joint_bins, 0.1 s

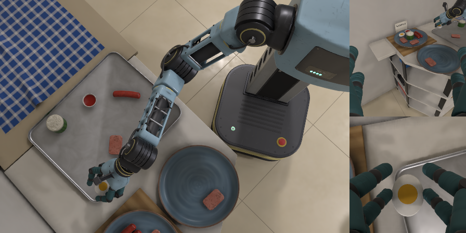R joints 13 36 6 95 7 -74 129, 558 -533 95, 53 -48 -70, -67 -74 0, 34, tips 19 -25 131, 19 25 131, -19 27 132, -19 -27 132. L joints 12 39 12 132 -86 71 -116, 446 152 338, 47 -85 -25, -88 -47 -5, 112, tips 19 66 131, 19 -66 131, -19 -66 131, -19 66 131. Torso joints 635. Base. Camera 514 -318 1104, -22 -6 -97, -27 96 0

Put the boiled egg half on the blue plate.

121 130 131 135 138 134 118 79 128 128 128 128 128 128 128 128 127 128 128 127 128 128 128 128 128 128 128 255 128 128 128 128 128 128 128 128 128 128 128 128 128 128 128 128
